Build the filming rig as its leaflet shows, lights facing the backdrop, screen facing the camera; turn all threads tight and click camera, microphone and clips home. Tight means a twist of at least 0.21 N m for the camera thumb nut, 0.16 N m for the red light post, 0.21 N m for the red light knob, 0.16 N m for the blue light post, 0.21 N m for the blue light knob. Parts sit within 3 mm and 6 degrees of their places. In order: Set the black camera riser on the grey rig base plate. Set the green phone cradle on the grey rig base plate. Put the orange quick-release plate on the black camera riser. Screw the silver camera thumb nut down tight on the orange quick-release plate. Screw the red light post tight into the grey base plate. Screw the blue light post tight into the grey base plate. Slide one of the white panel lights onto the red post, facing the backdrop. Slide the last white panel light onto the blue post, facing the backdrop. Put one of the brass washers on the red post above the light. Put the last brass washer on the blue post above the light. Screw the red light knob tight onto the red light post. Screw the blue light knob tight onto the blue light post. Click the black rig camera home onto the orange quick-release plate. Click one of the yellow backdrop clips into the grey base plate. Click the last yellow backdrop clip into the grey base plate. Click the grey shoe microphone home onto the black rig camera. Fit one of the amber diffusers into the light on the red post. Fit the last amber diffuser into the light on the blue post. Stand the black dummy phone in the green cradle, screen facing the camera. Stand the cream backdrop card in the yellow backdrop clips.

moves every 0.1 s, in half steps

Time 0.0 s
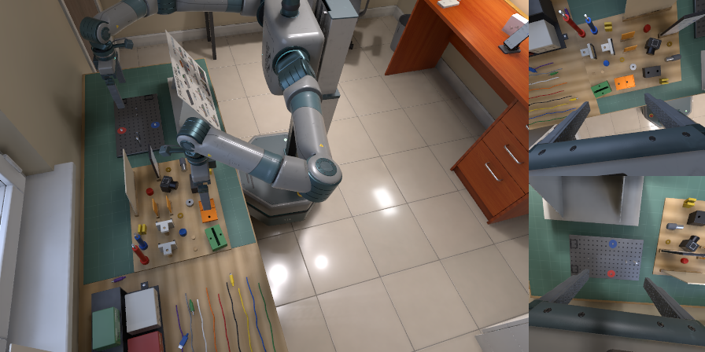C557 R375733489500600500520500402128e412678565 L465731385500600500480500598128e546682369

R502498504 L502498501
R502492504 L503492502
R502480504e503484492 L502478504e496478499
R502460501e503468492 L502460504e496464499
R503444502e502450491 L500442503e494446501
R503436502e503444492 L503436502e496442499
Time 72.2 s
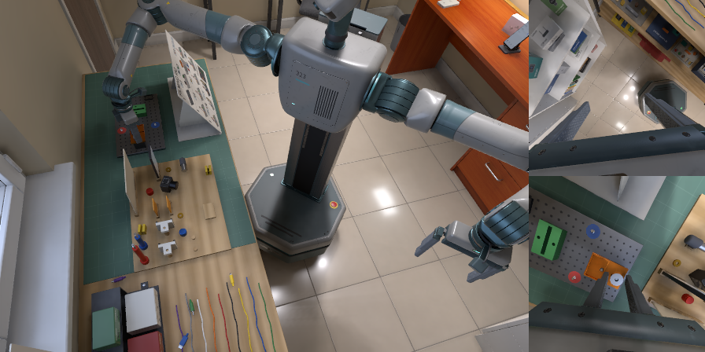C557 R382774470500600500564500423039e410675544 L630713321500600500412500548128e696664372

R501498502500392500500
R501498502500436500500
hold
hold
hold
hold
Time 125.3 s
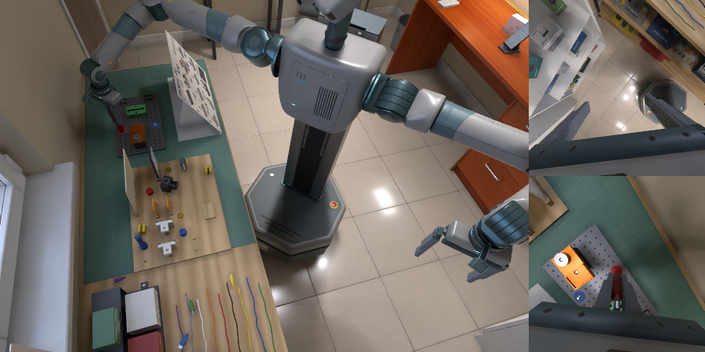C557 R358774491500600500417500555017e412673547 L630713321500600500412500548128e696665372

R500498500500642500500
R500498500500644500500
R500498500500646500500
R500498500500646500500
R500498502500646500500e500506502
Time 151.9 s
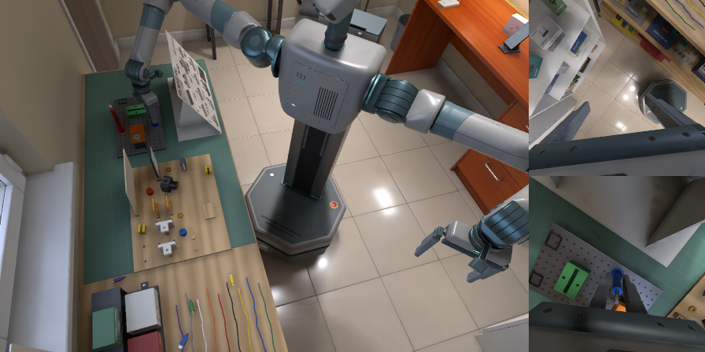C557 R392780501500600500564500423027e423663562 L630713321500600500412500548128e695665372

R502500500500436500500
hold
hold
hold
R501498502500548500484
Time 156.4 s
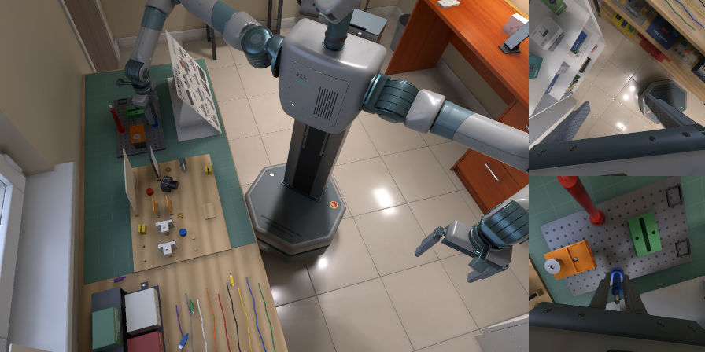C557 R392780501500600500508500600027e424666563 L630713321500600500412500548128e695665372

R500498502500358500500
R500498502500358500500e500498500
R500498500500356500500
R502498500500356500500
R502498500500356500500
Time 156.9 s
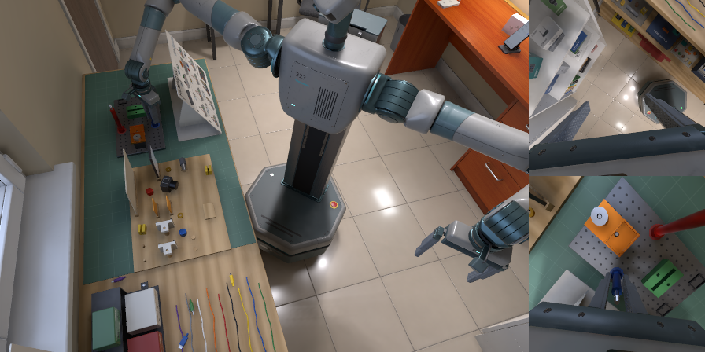C557 R392780500500600500417499556027e424665563 L630713321500600500412500548128e695665372

R501500502500358500500e500498500
R501498502500358500500
R501498502500358500500
R502498500500356498500e497500497
R502500500500356498500
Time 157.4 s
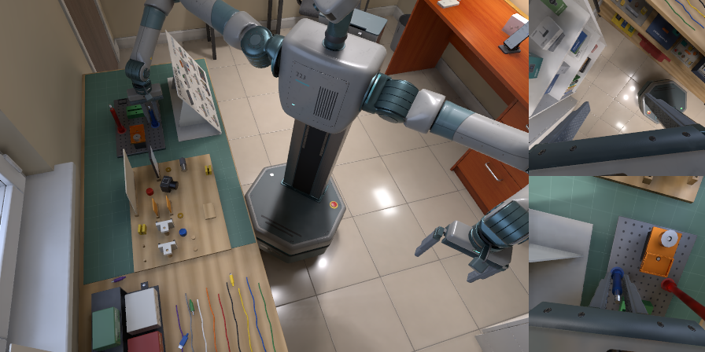C557 R392780501500600500410500455027e424664562 L630713321500600500412500548128e695665372

R500500500500356498500
R501500502500358500500
R501498502500358500500e500500500
R501496502500356500500
R500498500500356500500
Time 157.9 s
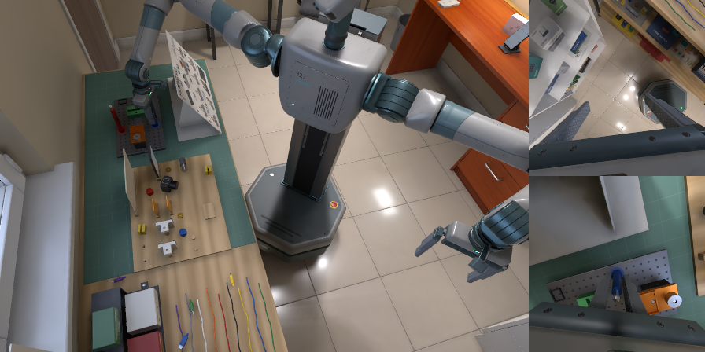C557 R392780501500600500495500400027e424663562 L630713321500600500412500548128e696664372

R500498500500356500500
R500500500500358500500e499498498
R501498502500358500500
R501498502500390500500
R501498502500436500500
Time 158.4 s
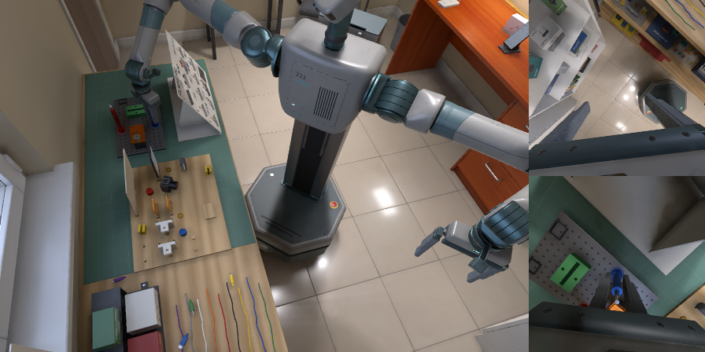C557 R392780501500600500579500439027e423662562 L630713321500600500412500548128e696665372

hold
hold
hold
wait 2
R502498500500548500484
R502498500500594500500e501506504
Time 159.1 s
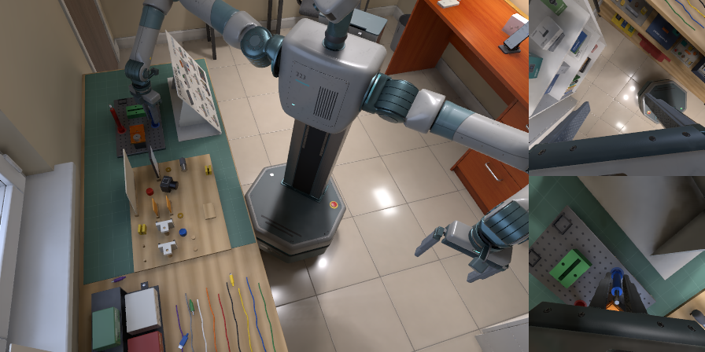C557 R392780501500600500582500443027e423662561 L630713321500600500412500548128e696665372

R502498500500630500500
R502498500500640500500
R502498500500642500500
R502498500500644500500e503506505
R502498500500644500500
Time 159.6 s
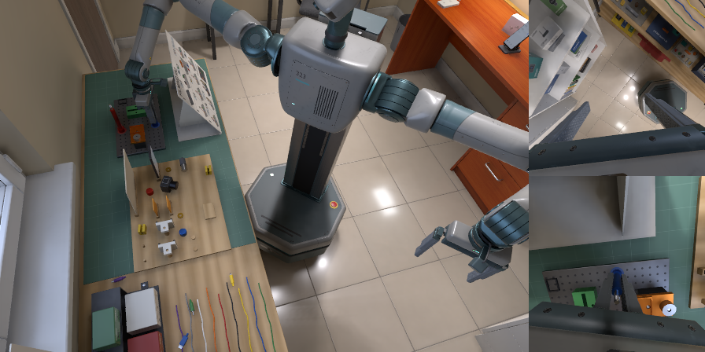C557 R392780501500600500491500400017e423663562 L630713321500600500412500548128e696664372

R501498502500644500500
R501498502500642500500
R501498502500642500500e501506502
R501498502500644500500
R501498502500644500500
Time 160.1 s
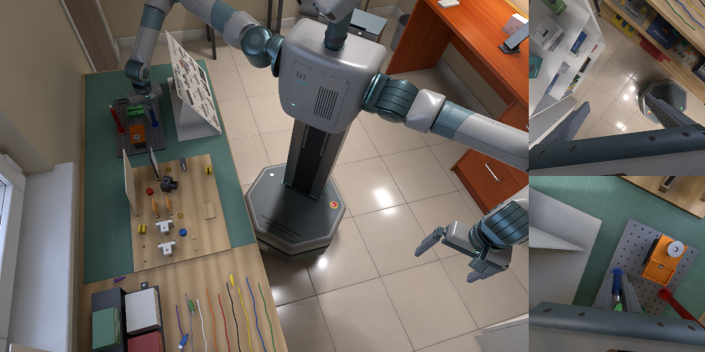C557 R392780500500600500409500459017e424664562 L630713321500600500412500548128e696665372

R501498502500644500500
R501498502500644500500e501506502
R501498502500644500500
R501498502500644500500
R501498502500642500500e500508500
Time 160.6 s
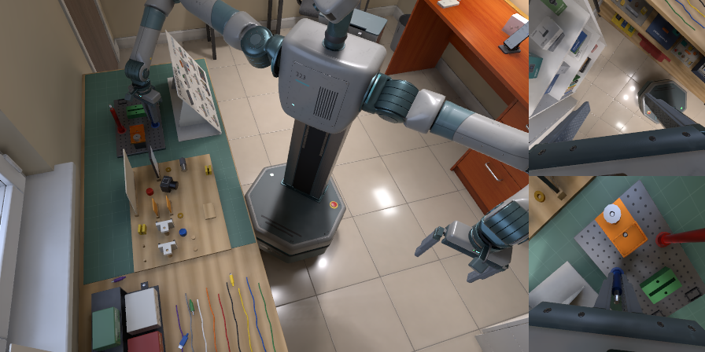C557 R392780500500600500420500560017e424665563 L630713321500600500412500548128e696665372

R501498502502642500500
R501498502500644500500
R501498502500644500500e500508500
R501498502500644500500
R501498502500644500500
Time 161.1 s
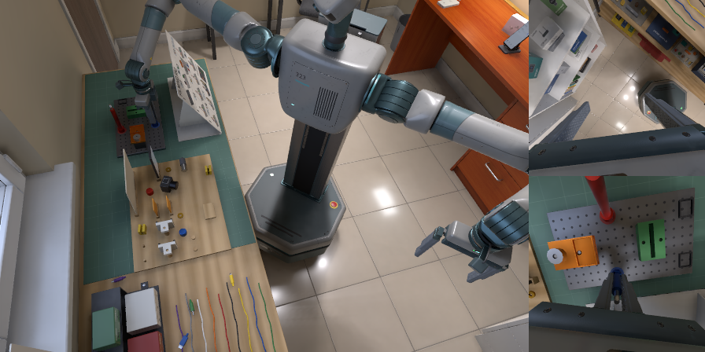C557 R392781501500600500502500600017e424666563 L630713321500600500412500548128e696665372

R501498502500644500500e500508500
R502498500500644500500
R502498500500642500500
R502498500500642500500e500508502
R502498500500642500500
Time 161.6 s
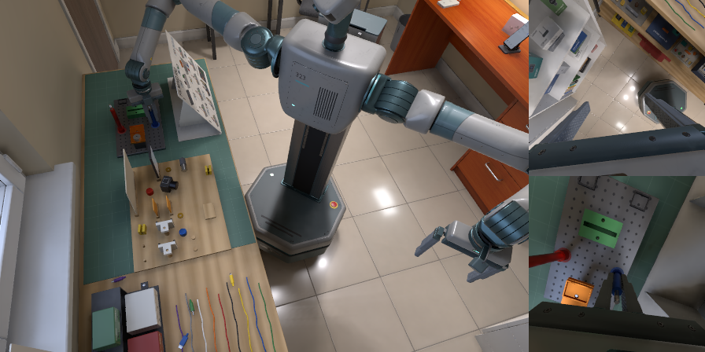C557 R392781501500600500588500547017e425667564 L630713321500600500412500548128e695665372

R502498500500610500500
R502498500500564500500
hold
hold
hold
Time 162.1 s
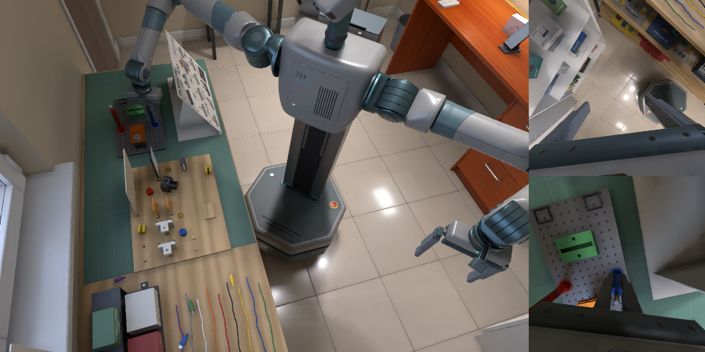C557 R392781501500600500599500489017e425667564 L630713321500600500412500548128e696664372

hold
R501498502500454500510
R502498500500408500500
R501498502500372500500e500500500
R500498500500362500500
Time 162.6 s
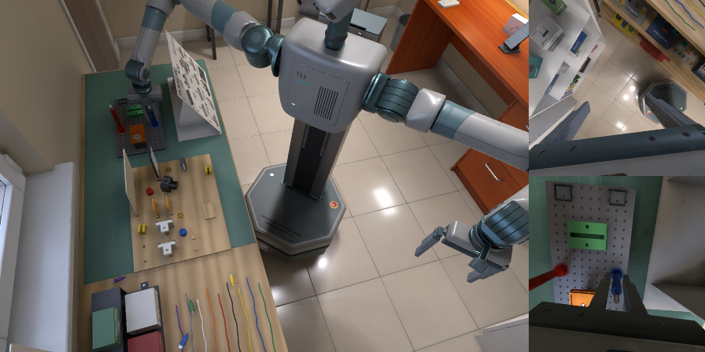C557 R392781500500600500595500531027e424666564 L630713321500600500412500548128e696664372

R500498502500360500500
R500498502500360500500
R501498502500360500500e499498498
R502498500500360500500
R502498500500360500500
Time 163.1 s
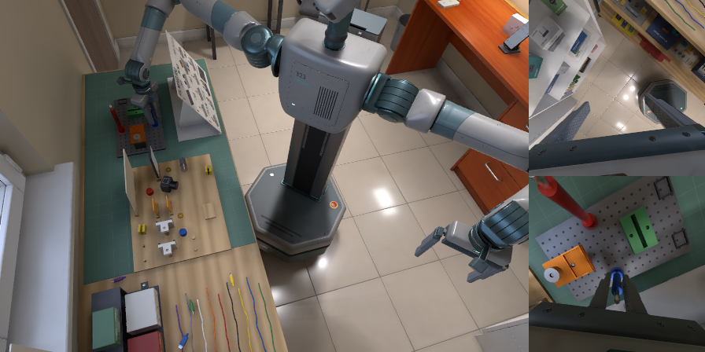C557 R392780501500600500522500598027e424666563 L630713321500600500412500548128e696664372

R501500502500360500500
R500500500500360500500e499498498
R500498502500360500500
R500498500500360500500
R501498502500360500500e499498498
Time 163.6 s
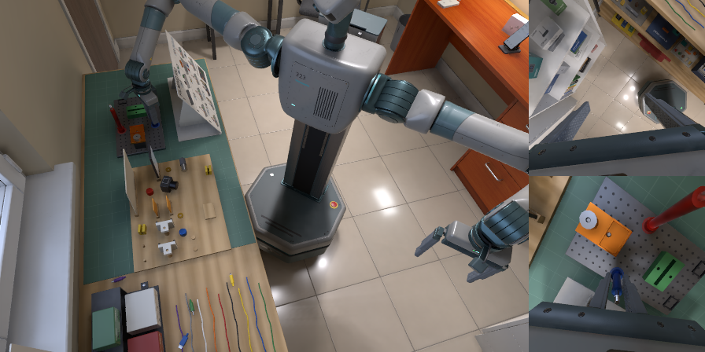C557 R392780500500600500427499569027e424665563 L630713321500600500412500548128e695665372

R502500500500360500500
R502498500500368500500
R501498502500406500500
R501498502500450500500
hold
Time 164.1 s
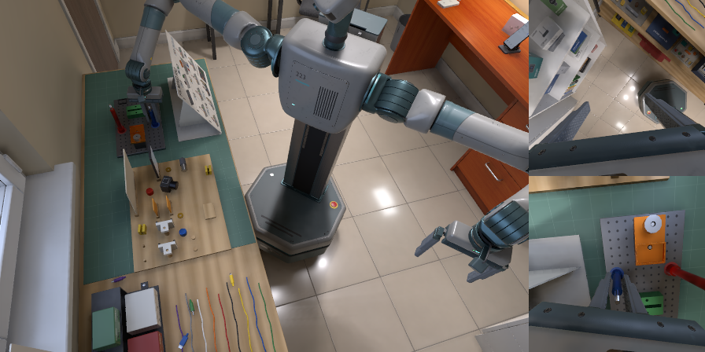C557 R392781501499600500400499496027e424664562 L630713321500600500412500548128e696665372

hold
hold
hold
R500498500500546500473e500508502
R500498500500592500500
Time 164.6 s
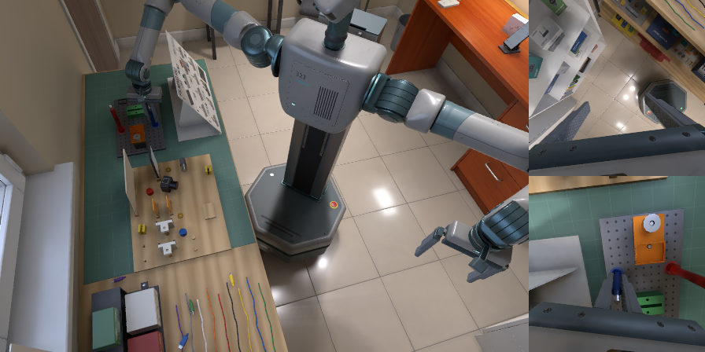C557 R392781501499600500400499498017e424664562 L630713321500600500412500548128e696664372

R502498500498626500500
R502498500500636500500
R502498500500638500500e501508502
R500498500500640502500
R500498500500640502500
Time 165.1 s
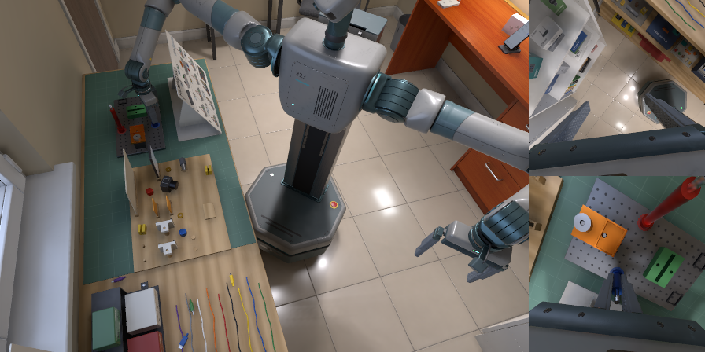C557 R392781501500600500451500587017e424665563 L630713321500600500412500548128e696664372

R500500500500640502500
R500500500500640502500e501506502
R500500500500642502500
R500500500500644502500
R500500500500646500500e501506502
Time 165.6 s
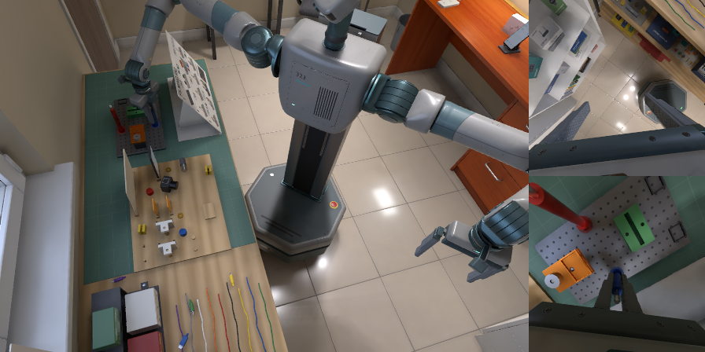C557 R392781501500600500551500586017e424666563 L630713321500600500412500548128e695665372

R500500500500646500500
R500500500500646500500
R500500500502618500500e500506502
R502500500502574500500
hold
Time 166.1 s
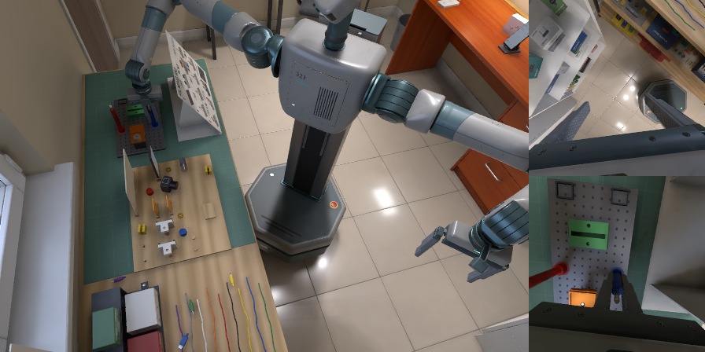C557 R392781500500600500598500521018e425667564 L630713321500600500412500548128e695665372

hold
hold
hold
R501498502500502500529
hold
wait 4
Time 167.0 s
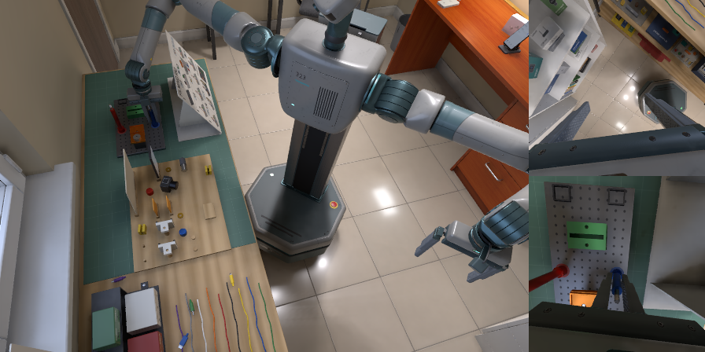C557 R392781500500600500598500519022e425667564 L630713321500600500412500548128e695665372

hold
R500500500
R500496500
R500482500
R501462502
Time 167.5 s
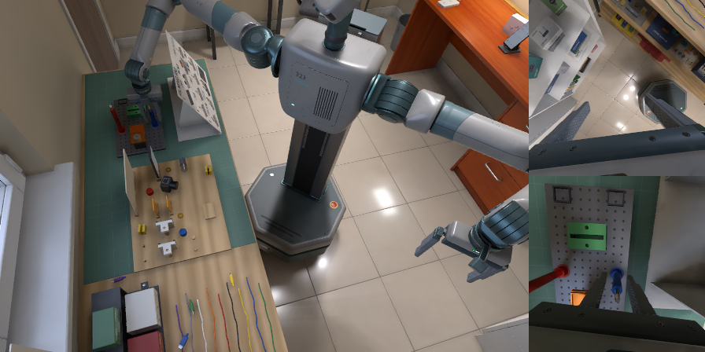C557 R392779500500600501598500518046e425667564 L630713321500600500412500548128e695665372

R501442502
R502428500
R502420500
R500416498500498500500e522488522
R500408490500492500500e517492516
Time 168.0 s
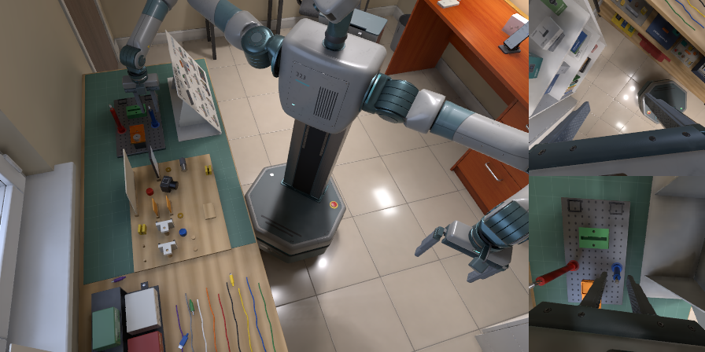C557 R392764500500600500598500519046e429663568 L630713321500600500412500548128e695665372

R501408471500480500500e503504505
R501428436500456498500
R501458402500434498500
R500486379500418498500
R502502371500414500500
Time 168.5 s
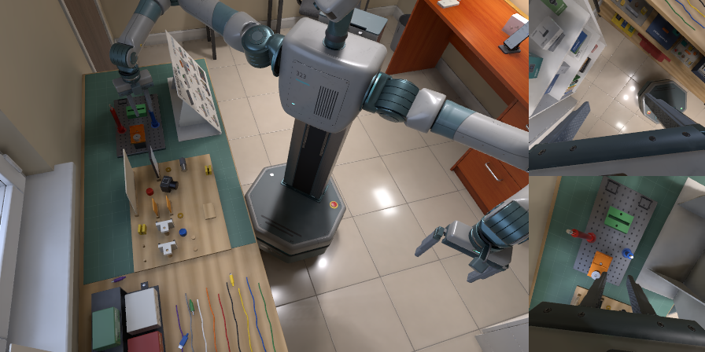C557 R392752483500600501583499556046e423667562 L630713321500600500412500548128e696664372

R504510371498412500500
R508512372498412500500
R510512373498412501500
R513512374500412502500
R517512375500414502500
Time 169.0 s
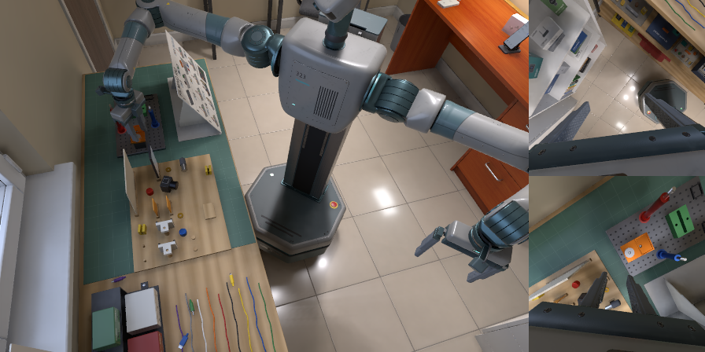C557 R393755455500600501531499595046e409676540 L630713321500600500412500548128e696664372

R521512377500414500500
R525512378498414500500
R529512379498412500500
R534512381498412501500e476534383
R538510382498412501500e482528378
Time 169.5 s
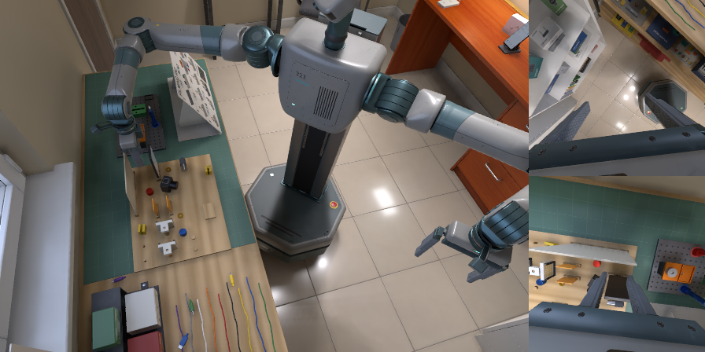C557 R398758429500600500467500594046e401685516 L630713321500600500412500548128e696664372

R544510383500412500500
R546510383500412500500
R552512385500412500500
R554512385498414500500
R557512388498414500500
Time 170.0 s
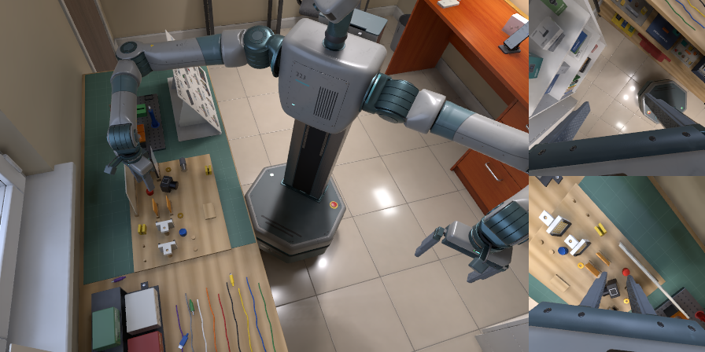C557 R407761406500600501420500560046e399691490 L630713321500600500412500548128e696665372

R561512389498414500500
R565512390498412500500
R565516390498412500500e528512381
R564524396498416500500e533514387
R557534407498426501500e534516399
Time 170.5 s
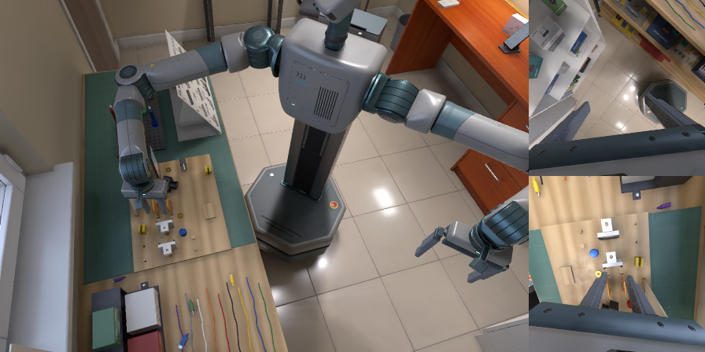C557 R421765379501600501400501494046e403695465 L631713321500600500412500548128e696665372

R542544434498446501500
R526544459498466501500
R512532482498484500500
hold
hold
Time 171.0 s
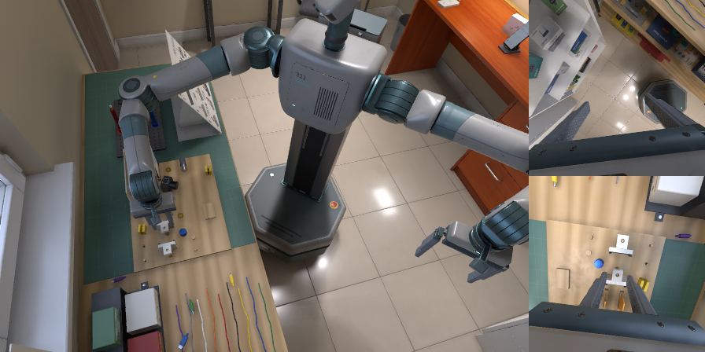C557 R426772372500600500403500474046e407698455 L631713321500600500412500548128e696665372

R501500502500500500500
hold
hold
R497508503
R495524503
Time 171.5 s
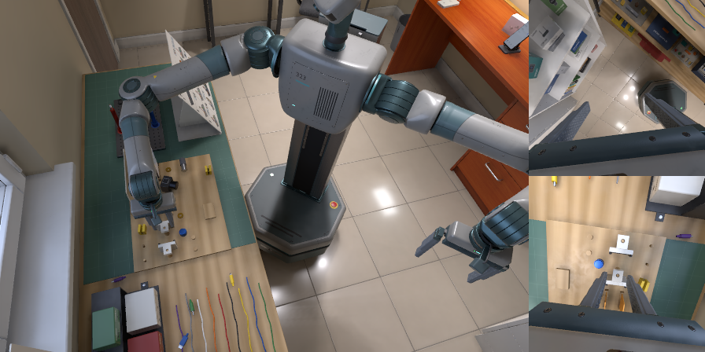C557 R426773372500600500403500474046e407699455 L631713321500600500412500548128e696665372

R497538503500498500500
R498546501
R500536502
R500522502
hold
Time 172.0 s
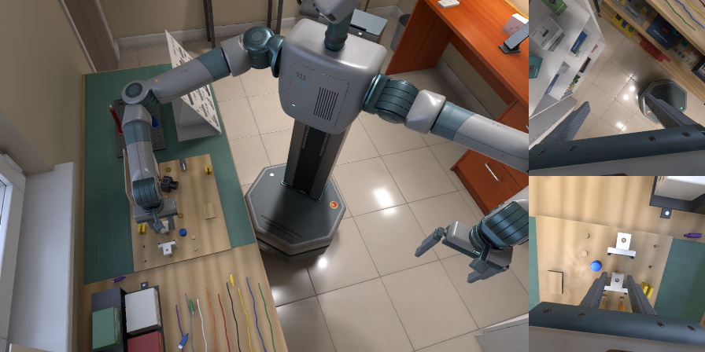C557 R426781372500600501404500473046e408702454 L631713321500600500412500548128e696665372

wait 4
R497498503
hold
hold
R499498504
hold
hold
hold
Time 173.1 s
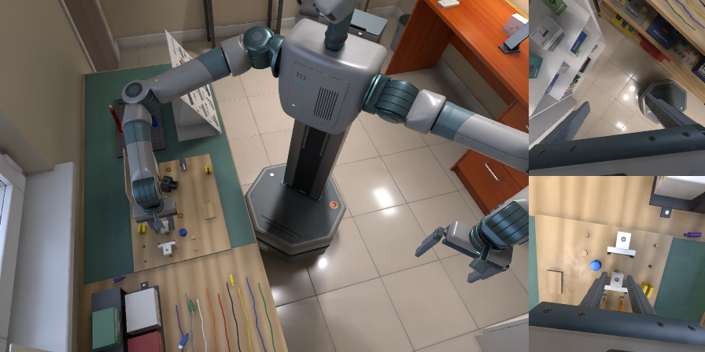C557 R425781372500600500404500473046e408702455 L631713321500600500412500548128e696665372

R500498502500500500460
R500498502500500500460
R500498502500500500474
hold
R500494502
R500480502
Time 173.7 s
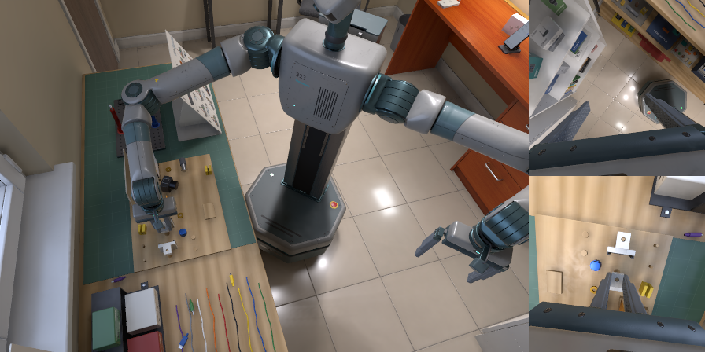C557 R425780372500600501404500473026e408702455 L631713321500600500412500548128e696665372

R500458502
R499434504
R498412508
R494390523
R489378545
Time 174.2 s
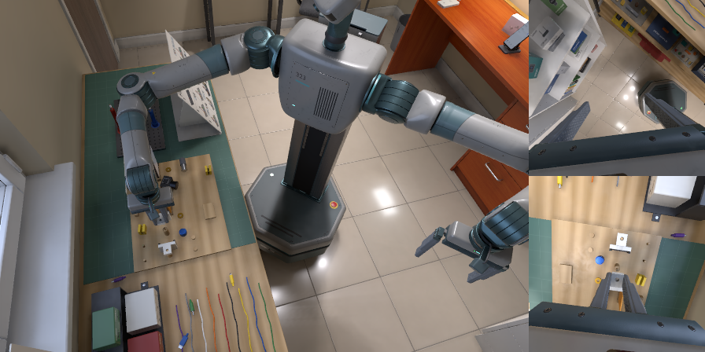C557 R425764374500600500404500473026e406696456 L631713321500600500412500548128e696665372

R482380578
R473394605
R466414626
R459428636
R456442642
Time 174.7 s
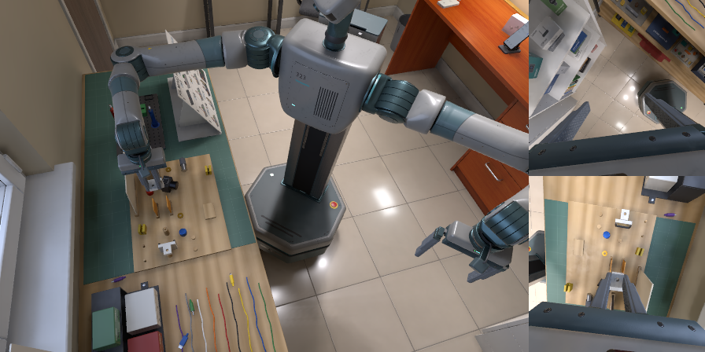C557 R419744397499600500404499473026e399686476 L631713321500600500412500548128e696665372

R451450645e484466644
R449460646
R443466647
R437468643
R433468642500498500500
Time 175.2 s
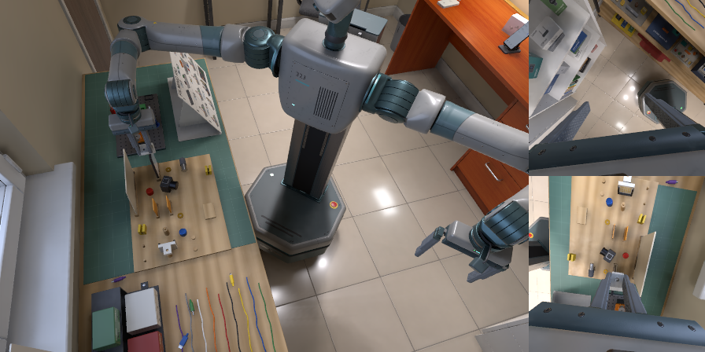C557 R407736427500600500404500473026e399680508 L630713321500600500412500548128e696665372

R426470637
R423470634
R416470630
R410470627
R407474624
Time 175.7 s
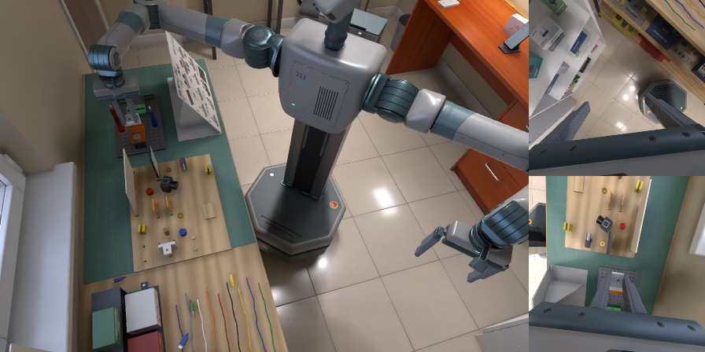C557 R390729456500600499404500472026e407675536 L630713321500600500412500548128e696665372

R403478623
R398484620
R394494617502498500500e525494549
R393512612e522500538
R397532603e516500526
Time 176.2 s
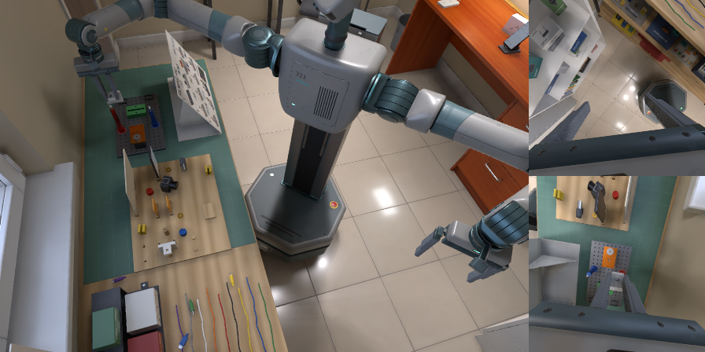C557 R368729481501600500404501471026e414673550 L630713321500600500412500548128e696665372

R414562586e510504519
R435582565
R462584538
R481568518
R497542505
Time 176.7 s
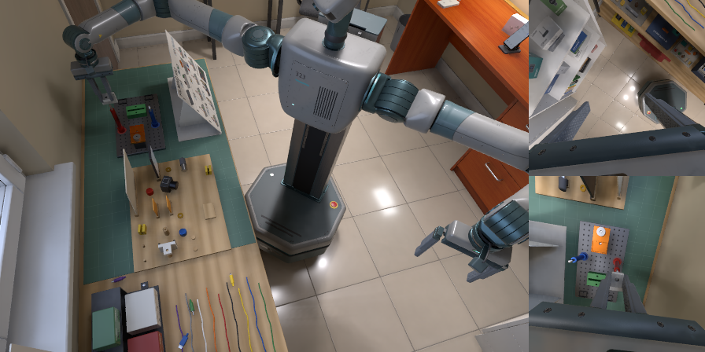C557 R357744492500600500404501471026e416674553 L630713321500600500412500548128e696665372

hold
hold
R502498500
hold
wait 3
R504496499
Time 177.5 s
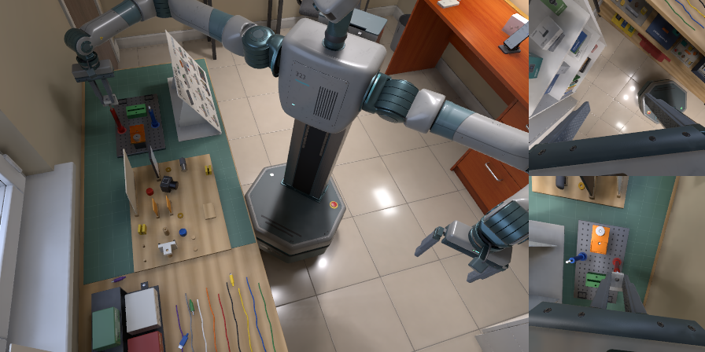C557 R357745492500600500404500471026e416674553 L630713321500600500412500548128e696665372

hold
hold
hold
R502510500
R501520502
R501524502
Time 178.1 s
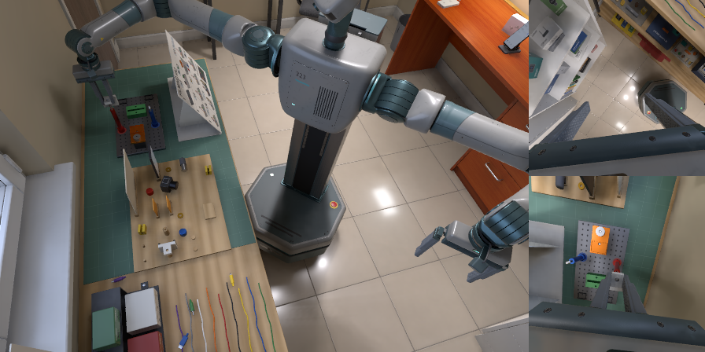C557 R357746491500600500404500471026e416674553 L630713321500600500412500548128e696665372

R501522502
R502522500
R502524500
R502522500
R502518500
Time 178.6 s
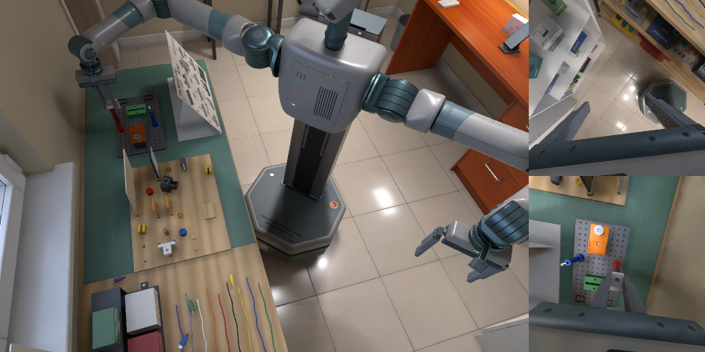C557 R357752491500600500404500471026e415674552 L630713321500600500412500548128e696665372

R501512502
hold
hold
hold
R502508500
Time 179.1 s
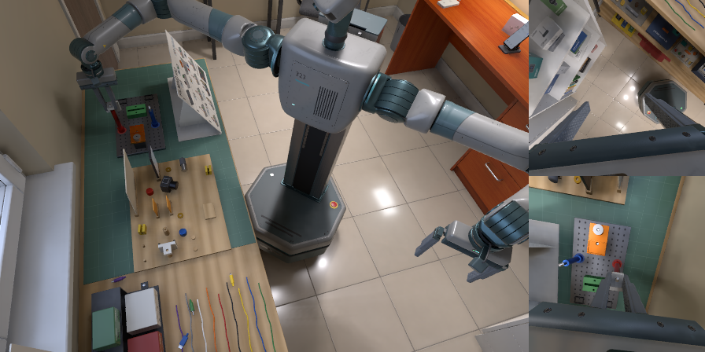C557 R357754491500600500404500471026e415674552 L630713321500600500412500548128e696665372

R502518500
R502518500
hold
hold
hold
R501502502500500500521
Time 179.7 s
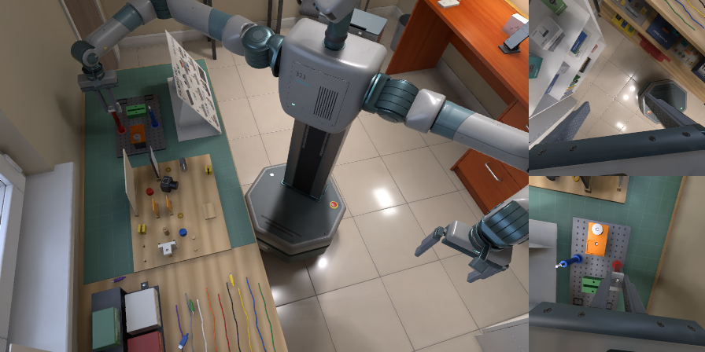C557 R357757491500600500404500471026e415674552 L630713321500600500412500548128e696665372

hold
hold
hold
R502486500
R502470500
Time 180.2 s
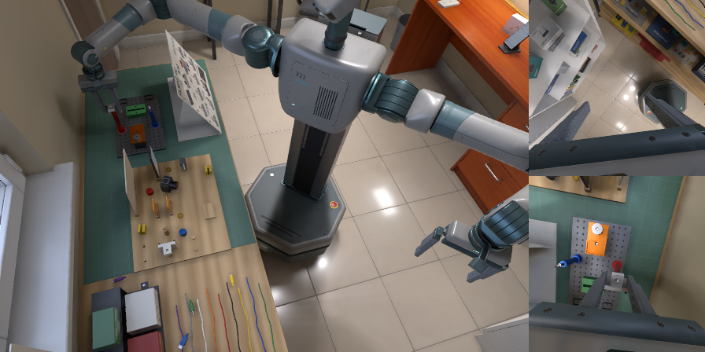C557 R357757491500600500404500471047e415674552 L630713321500600500412500548128e696665372

R510446492
R526424475
R549422448
R574438421
R594464399500500500500
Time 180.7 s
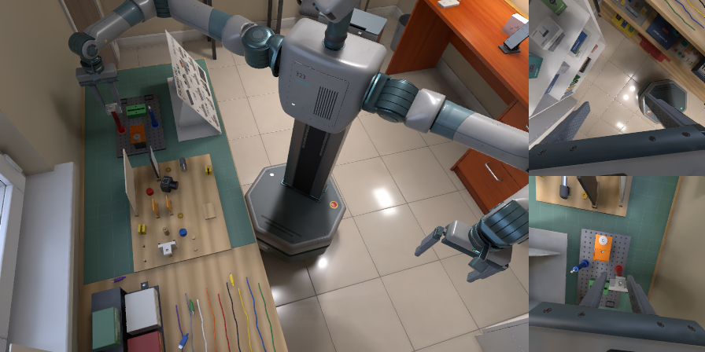C557 R364744484500600500404500471047e415673552 L630713321500600500412500548128e696664372

R602488389
R603502385
R602508382
R600510380
R599512378
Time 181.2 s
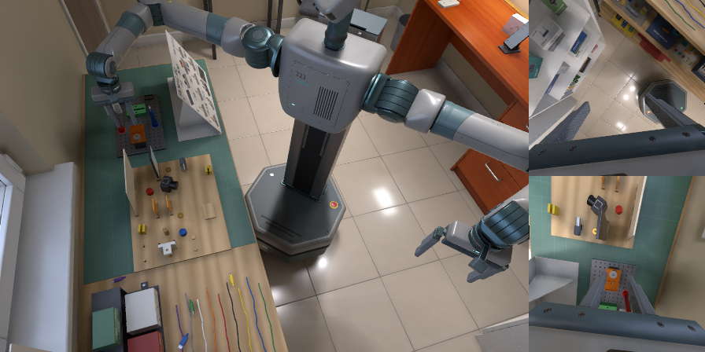C557 R385743459499600500404499471047e408676540 L630713321500600500412500548128e696664372

R596512375498502500500e457522395
R590512371e460518382
R584510370
R580512369
R577512366
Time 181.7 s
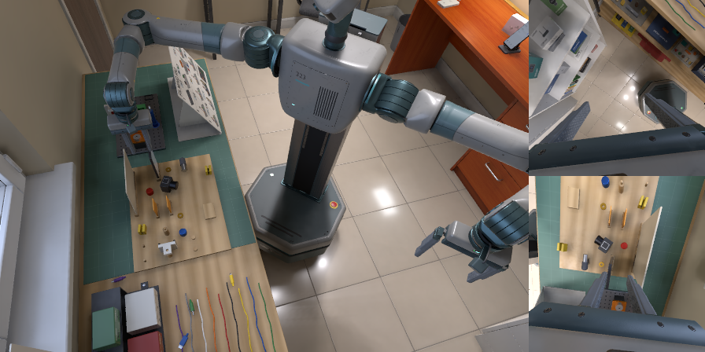C557 R402746433499600500404499472047e400680515 L630713321500600500412500548128e696665372

R574512363
R568512360
R564512359e505514341
R560512358500502500500e515516343
R556512357e525514343
